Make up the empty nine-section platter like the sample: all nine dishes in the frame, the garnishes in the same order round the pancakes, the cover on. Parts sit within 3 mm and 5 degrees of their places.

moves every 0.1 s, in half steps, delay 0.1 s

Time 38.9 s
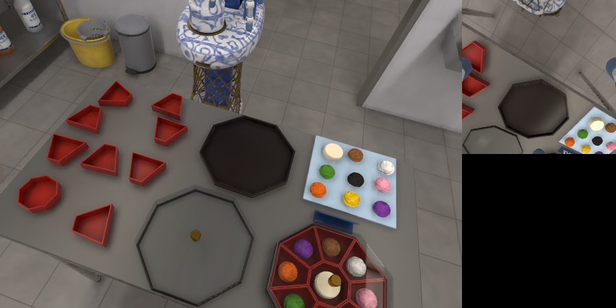C556 R513609439500600501596501473142t500418647i571541647m429541647e488545516

hold
B503499500
B509498499
B518496497
B527494495
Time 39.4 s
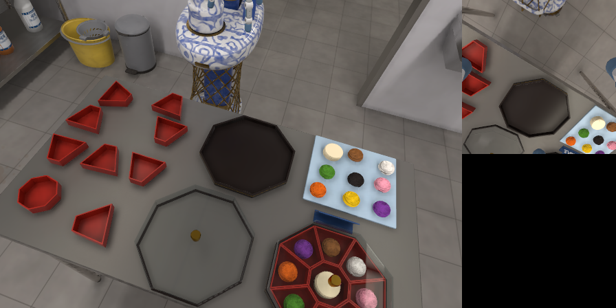C556 R512609437500600501596501473142t500418647i571541647m429541647e487545514

B535492495
B540491494
B542491494
B542491493
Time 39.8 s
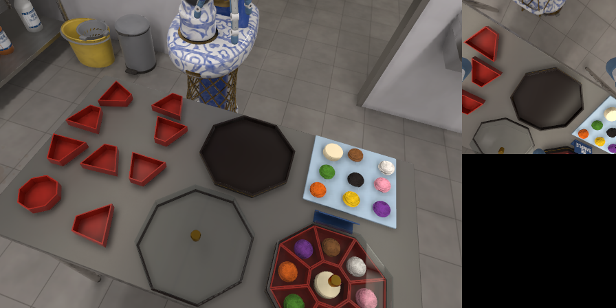C556 R501609420500600501596501471142t500418647i571541647m429541647e477545497

B540491494
B537492494
B532493495
B524494496
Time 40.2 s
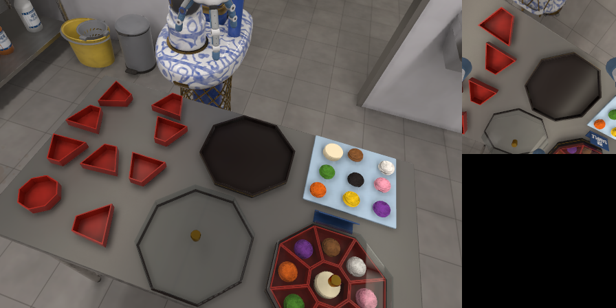C556 R491609405500600501595501469142t500418647i571541647m429541647e469545483

B515496498
hold
hold
hold
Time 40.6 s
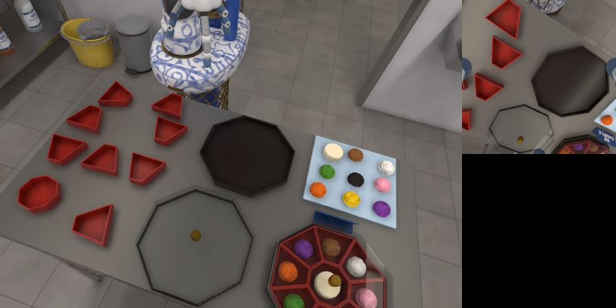C556 R489609402500600501595501469142t500418647i571541647m429541647e466545479

hold
hold
hold
hold
R487508491500498500500t500505500i495497500m505497500
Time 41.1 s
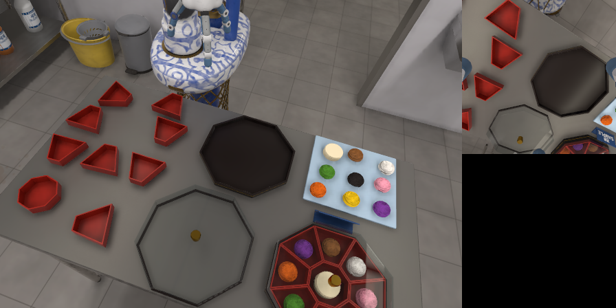C556 R489609402500600501595501469142t500418647i571541647m429541647e467545479

R471518480500496500500t500511500i491495500m509495500
R456526471500494500500t500511500i490494500m510494500
R446532466498494500500t500510499i491495499m509495499
R443534461498494502500t500507500i491495500m509495500
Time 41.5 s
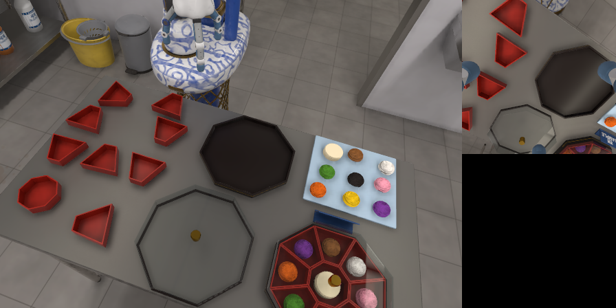C556 R482613397500600501596500472125t500429647i561535647m439535647e467546476

R443534461498492502500t500505500i490494500m510495500
R443534461498490502500t500505500i490494500m510494500
R443534461498490502500t500506500i490494500m510494500
R443534461498492500500t500508500i490494500m510494500
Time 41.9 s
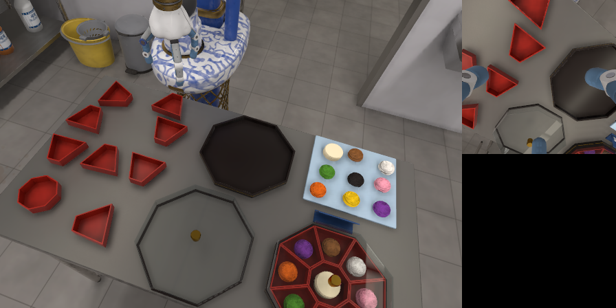C556 R469621389500600500598500479102t500437647i549528647m451529647e468547468

R441534461498492500500t500508500i490494500m510494500
R441534463498490502500t500509500i490494500m510494500
R443536461498490502500t500509500i490494500m510494500
R445536462498490502500t500509500i489494500m511494500
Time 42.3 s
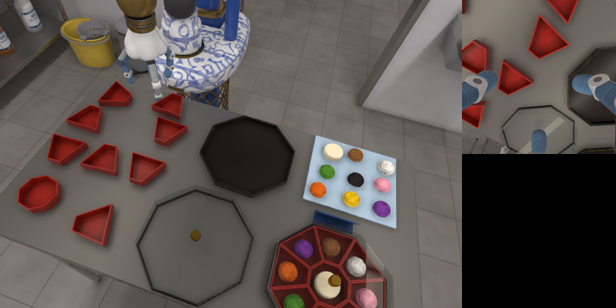C556 R457629380500600500599500486077t500447647i538522647m462522647e467549458

R443534461498490502500t500510500i489494500m511494500
R443534463498490502500t500512500i489494500m511494500
R443534461498490500500t500512500i489494500m511494500
R445534462498490500500t500512500i495497500m505497500
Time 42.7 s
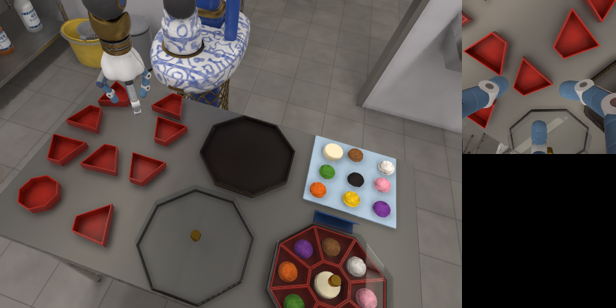C556 R446636373500600499600500493053t500458647i527515647m473516647e465553450

R443534463498490502500t500513500i495497500m505497500
R443534463498490502500t500513500
R443536461496490500500t500503499i493496498m507496498
R443536461496488500500t500512495i482489491m518489491
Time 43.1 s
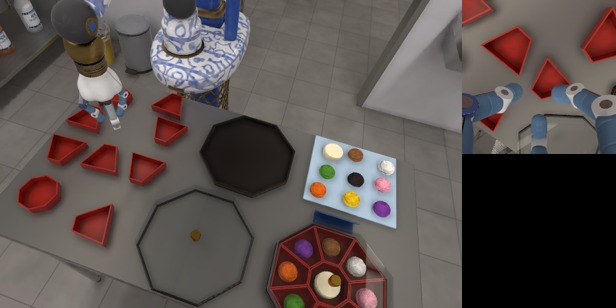C556 R432644363500600498600500501030t500476647i519511647m481511647e459561436

R443534461498490502500t500503499i497498499m503498499
R443534461498490502500t500511496i491495495m509495495
R443536463498490500500t500497502i509506504m491505504e471544458
R443536463498490500500t500497502
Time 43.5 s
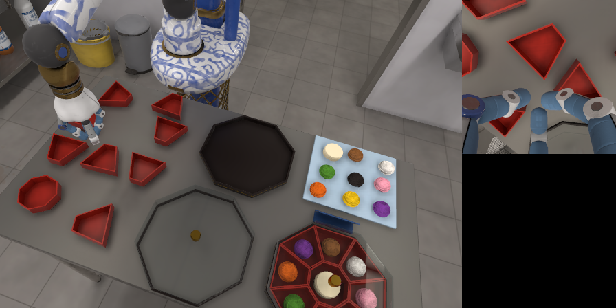C556 R421651355500600497600500509012t500482644i510506643m490506643e453567429

R445536462498490502500t500495503i509505504m491505504
R447538464498490502500
R447540464498492500500
R447542464498492500500
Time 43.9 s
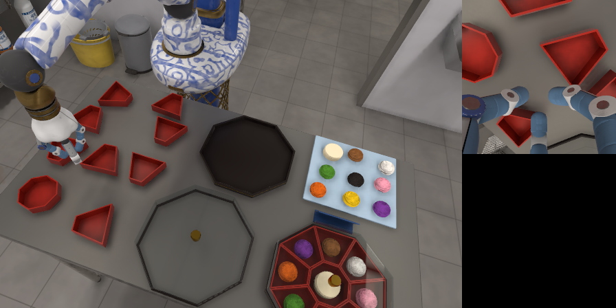C556 R408659347501600497599500516025t500479646i517510646m483510646e445579419

R448544466496492500500
R452548468496492500500
R458550471498494502500
R471546480498496502500
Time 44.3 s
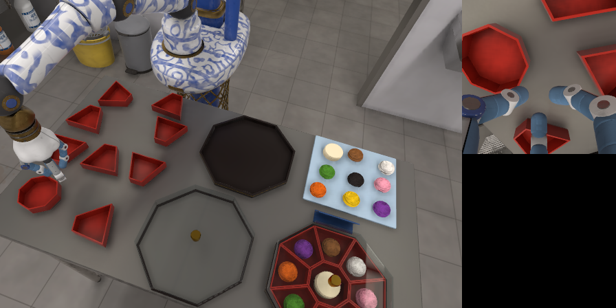C556 R397669340502600496597499523026t500479647i518510646m482510646e435596413

R487536491498496500500
R494518498
R498506498
hold
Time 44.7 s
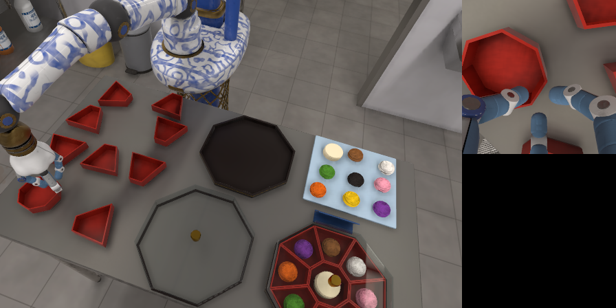C556 R393677337502600495597500525026t500479647i518510646m482510646e431606411

hold
R504508500500498500500
R508520499500496500500
R506524498
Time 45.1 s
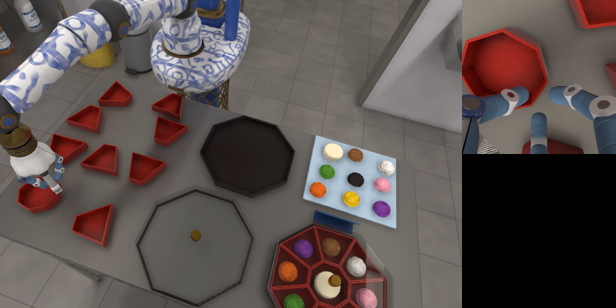C556 R394679337502600495597500526026t500479647i518510646m482510646e432606410

R502524500500498502500t500503500i498499500m502499500
R500524500t500505500i496498500m504498500
R500520500t500502499i498499499m502499499
R500512500t500508497i489494495m511494495
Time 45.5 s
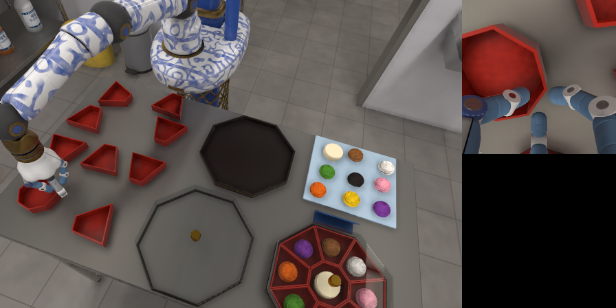C556 R394684337501600495596500527020t500482647i516509647m484509647e432607410

Rt500501499i498499499m502499499
Rt500508497i490494495m510494495
Rt500498502i503502503m497502503
Rt500499501i501500501m499500501
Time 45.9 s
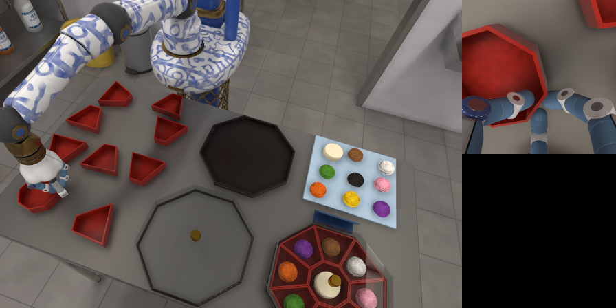C556 R394685336501600495596500527006t500488644i509505643m491505643e432607410

Rt500505497i493496496m507496496
Rt500516491i481489487m519489487
Rt500517491i480488486m520488486
Rt500515492i483490488m517490488
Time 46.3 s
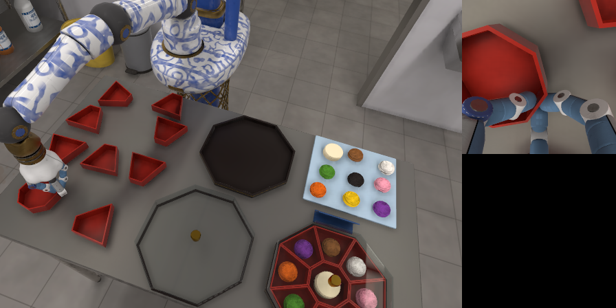C556 R394685336501600495596500527000t500490643i506504642m494504642e432607410

hold
Rt500515491
Ri483489487m517489487
hold
R500496500
R500482500
R502464502
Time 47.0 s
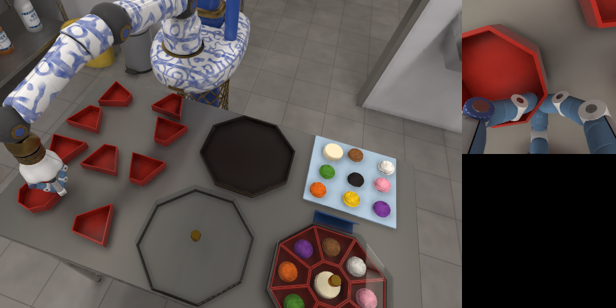C556 R394684336501600495596500527000t500490644i505504642m495504642e432607410

R506448502500502500500
R516442503500506498500
R540450507500512500500
R569464513500518500500
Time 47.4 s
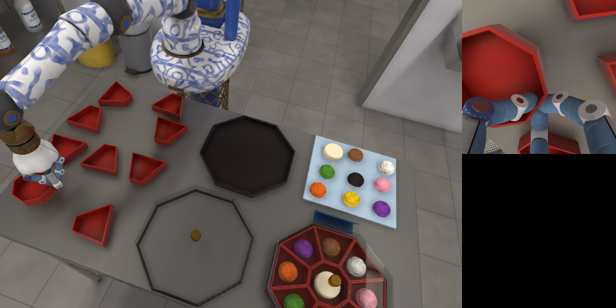C556 R398673337501600495597500523000t500490644i505504642m495504642e436598412

R591478517500524500500e571422516
R599490520500526500500
R603496520502528500500
R605498520502530498500
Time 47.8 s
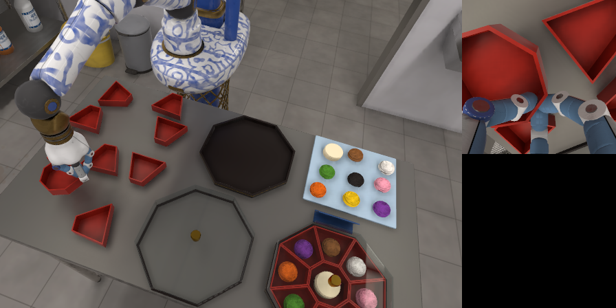C556 R419670341499600494600501503000t500490644i505504642m495504642e451582416

R605500520500530498500
R605500520500532498500
R605498520500532498500
R605500520502532500500e567478519
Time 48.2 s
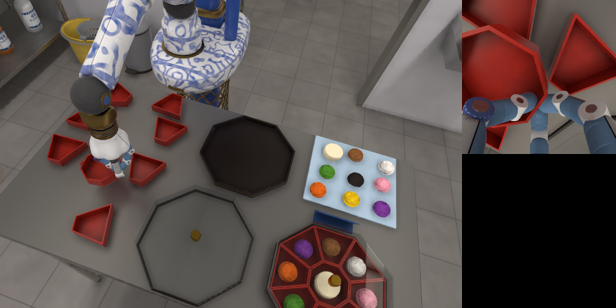C556 R442670346499600494598500479000t500490644i505504642m495504642e465574421

R603500520502534500500e569484517
R605500520500534498500e563486519
R603498520500534498500
R603498520500534498500
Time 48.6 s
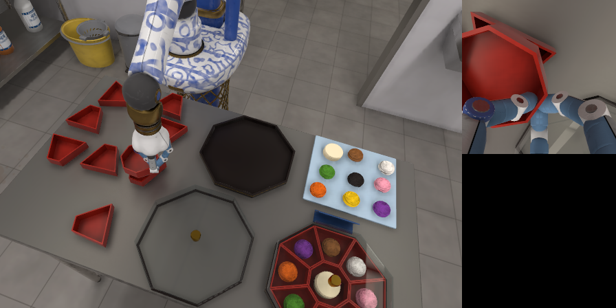C556 R462670350498600495591500458000t500490644i505504642m495504642e476571424

R605500518500534500500
R605500520502534500500
R605500520502532498500
R603498520500532498500
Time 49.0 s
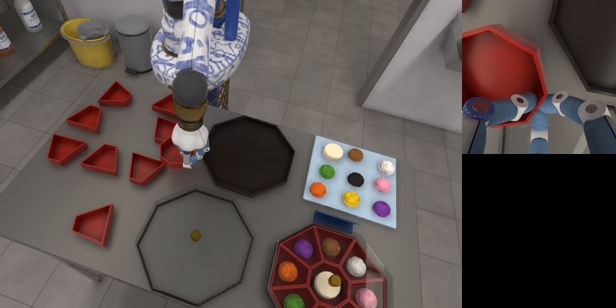C556 R485670354496600496577500436000t500490644i505504642m495504642e488570429

R603498520500530498500e557510520
R605500520500530498500
R605502520500528500500
R601502520500526500500
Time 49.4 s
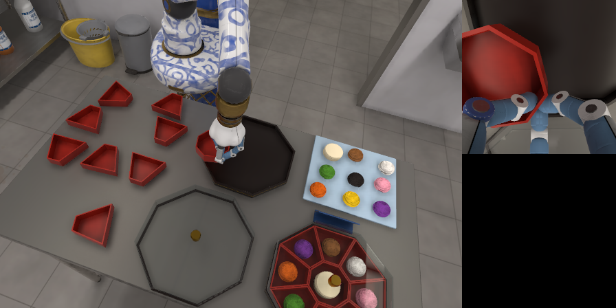C556 R511670359495600497558500418000t500490644i505504642m495504642e503573434

R595506519500524498500
R583510516500520498500
R559514513500514498500
R536516507500510498500
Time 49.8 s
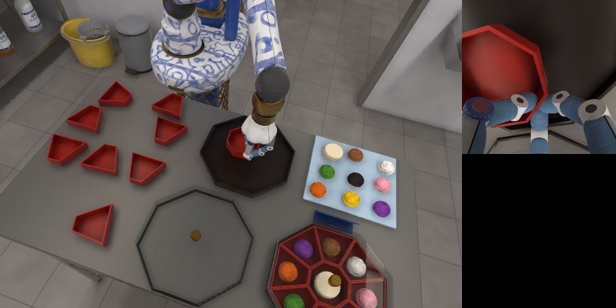C556 R527672363495600497546500411000t500490644i505504642m495504642e510576436

R514512503
R504504502
hold
hold
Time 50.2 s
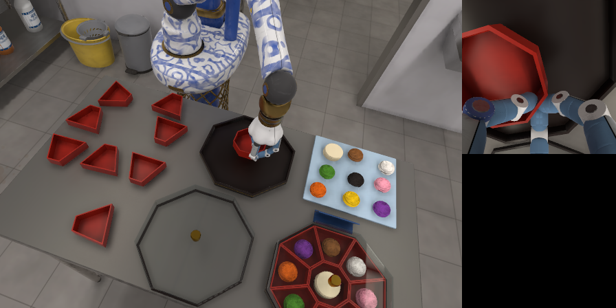C556 R530674363495600497543500410000t500490644i505504642m495504642e512578436

R498506496504500502500
R496512494508500505500
R498518496
R498522498
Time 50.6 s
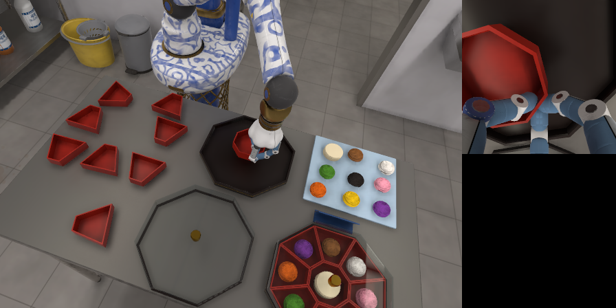C556 R530676363493600501543504410000t500490644i505504642m495504642e513581434

R498526500
R500526500
R500522500
R500516500t500512494i487492491m513492491
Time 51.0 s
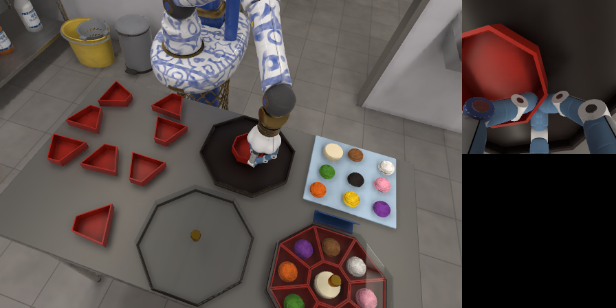C556 R530682363493600501543504410000t500490644i505504642m495504642e514583432

R500512500t500504498i495497497m505497497
R500506502t500499500i501500500m499500500
R500502502t500499500i501501500m499501500
R500500500t500498500i501501500m499501500
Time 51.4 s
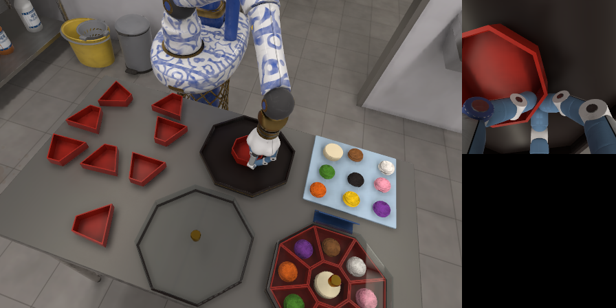C556 R530684363493600501543504410003t500488644i507504643m493504643e514584432

Ri502501500m498501500
Rt500497500i503501500m497501500
hold
Rt500497500i504502501m496502501
R500496500t500496501i506503502m494503502
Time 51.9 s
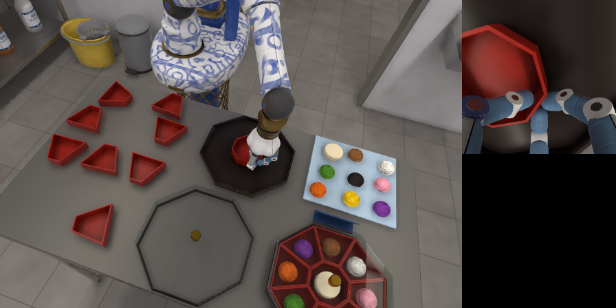C556 R530684363493600501543504410010t500484644i510506643m490506643e514584432

R500480500t500496502i506503503m494503503
R498464502t500496502i506503503m495503503e499486512
R492458501m496502502
R480462502500502500500
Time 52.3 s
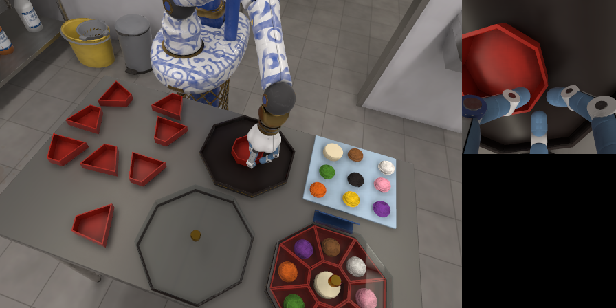C556 R530679363494600501543503410022t500480646i516509646m484509646e514582433

R454472504500506500500
R427482506500510500500
R407492511500512500500
R395496512500514498500
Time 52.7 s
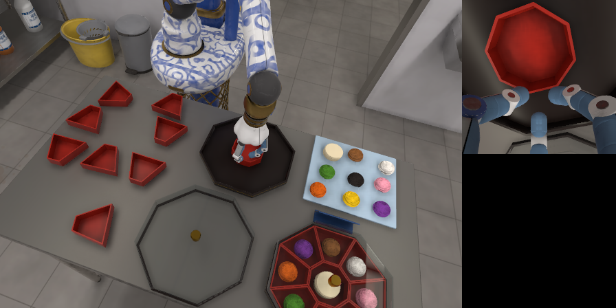C556 R518673364494600501538503408025t500479647i517510647m482510647e509576435

R391498512500514498500e462472501
R391500512500514500500
R391500512500516500500
R391498512500516500500
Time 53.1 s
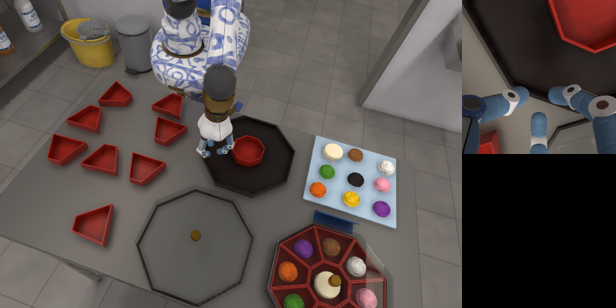C556 R494673367496600501528502404025t500479647i517510647m482510647e500569436

R391498512500516500500
R393500512500518500500
R391500512500518500500e465496489
R391500512500518500500
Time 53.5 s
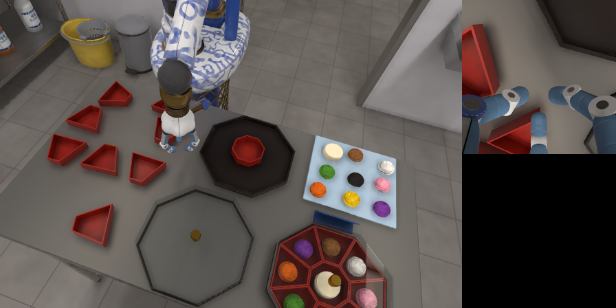C556 R467673370497600501513502401025t500479647i517510647m482510647e488565434

R393500512500518500500
R391498512500518500500
R391498512500516500500
R391500512500516500500
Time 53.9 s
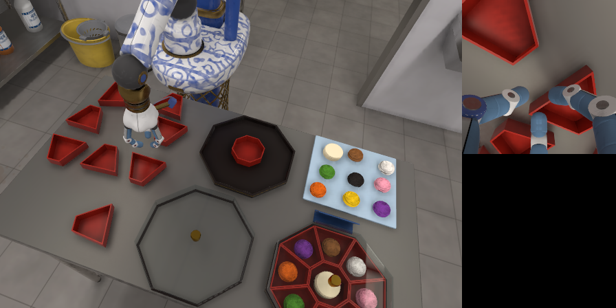C556 R444673372498600501500501400025t500479647i517510647m482510647e478565431

R391500512500516500500e456510479
R393500512498516500500e456514479
R393500514498516500500e451516480
R391498514498516500500
